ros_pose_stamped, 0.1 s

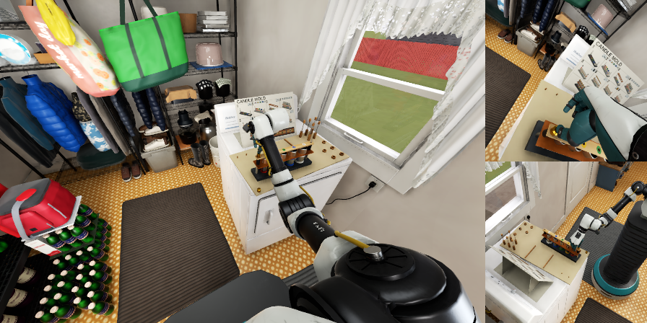R 558 -339 1093, 0 1 -100, 99 -17 0, 16, tips 15 25 123, 15 69 125, 7 44 74, -10 40 66, -22 39 59. Base. Head -26 43. Camera 41 -5 1555, 67 -33 -67, -44 -90 1
pose: {position: {x: 0.5580, y: -0.3391, z: 1.0929}, orientation: {x: -0.763, y: -0.646, z: -0.003, w: 0.004}}
gripper: {position: 0.0162}
thumb: {thumb_x: 0.0151, thumb_y: 0.0251, thumb_z: 0.1233}
index: {index_x: 0.0153, index_y: 0.0690, index_z: 0.1252}
middle: {middle_x: 0.0067, middle_y: 0.0435, middle_z: 0.0739}
ring: {ring_x: -0.0099, ring_y: 0.0402, ring_z: 0.0662}
little: {little_x: -0.0216, little_y: 0.0390, little_z: 0.0593}
base: {forward: 0.0000, left: 0.0000, turn_left: 0.000}
head: {pan: -0.451, tilt: 0.752}

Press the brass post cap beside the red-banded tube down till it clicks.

pose: {position: {x: 0.5592, y: -0.3401, z: 1.0891}, orientation: {x: -0.763, y: -0.647, z: -0.003, w: 0.002}}
gripper: {position: 0.0171}
thumb: {thumb_x: 0.0149, thumb_y: 0.0236, thumb_z: 0.1251}
index: {index_x: 0.0152, index_y: 0.0689, index_z: 0.1253}
middle: {middle_x: 0.0066, middle_y: 0.0434, middle_z: 0.0739}
ring: {ring_x: -0.0100, ring_y: 0.0403, ring_z: 0.0657}
little: {little_x: -0.0209, little_y: 0.0391, little_z: 0.0588}
base: {forward: 0.0002, left: 0.0001, turn_left: 0.000}
